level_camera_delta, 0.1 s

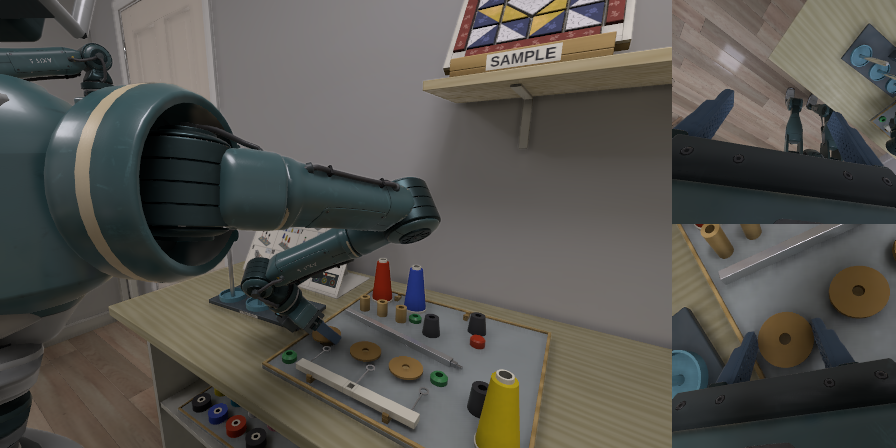R -25 385 648, 58 74 35, 52 0 -85, 63. L -581 -13 850, 0 100 0, 98 0 -20, 110. Base. Camera 1217, 0 22 98, 100 1 0

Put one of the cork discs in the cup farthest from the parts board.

R499478501500500500499 L500500500
